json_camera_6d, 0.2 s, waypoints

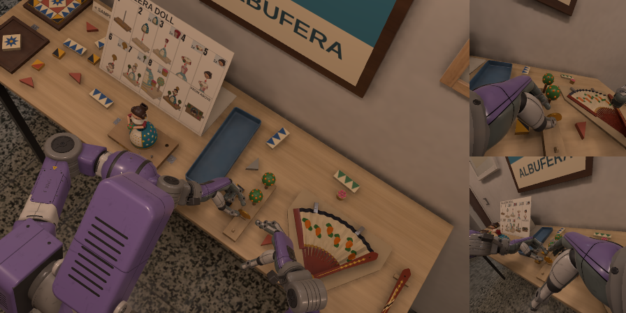R 46 221 1269, -70 8 71, 35 -82 44, 96, tips 15 -12 123, 21 106 124, 4 106 125, -13 107 122. L 11 140 1409, 62 66 44, -51 75 -42, 9, tips 15 -29 124, 15 -64 126, 6 -43 75, -10 -40 66. Base. Camera 1383, 6 -45 -89
{"right": {"position": [0.046, 0.221, 1.269], "rotation": [-0.617, -0.560, -0.553, 0.353, -0.825, 0.442], "gripper": 0.096, "thumb": [0.015, -0.012, 0.123], "index": [0.021, 0.106, 0.124], "middle": [0.004, 0.106, 0.125], "ring": [-0.013, 0.107, 0.122]}, "left": {"position": [0.011, 0.140, 1.409], "rotation": [0.602, -0.036, -0.797, -0.508, 0.753, -0.418], "gripper": 0.009, "thumb": [0.015, -0.029, 0.124], "index": [0.015, -0.064, 0.126], "middle": [0.006, -0.043, 0.075], "ring": [-0.010, -0.040, 0.066]}, "base": [0.000, 0.000, 0.000]}

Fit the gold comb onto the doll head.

{"right": {"position": [0.046, 0.221, 1.269], "rotation": [-0.618, -0.560, -0.553, 0.353, -0.825, 0.441], "gripper": 0.096, "thumb": [0.015, -0.012, 0.123], "index": [0.021, 0.106, 0.124], "middle": [0.004, 0.106, 0.125], "ring": [-0.013, 0.107, 0.122]}, "left": {"position": [0.018, 0.148, 1.415], "rotation": [0.603, -0.037, -0.797, -0.507, 0.753, -0.418], "gripper": 0.003, "thumb": [0.015, -0.033, 0.124], "index": [0.016, -0.058, 0.126], "middle": [0.006, -0.044, 0.075], "ring": [-0.010, -0.040, 0.066]}, "base": [0.000, 0.000, 0.000]}
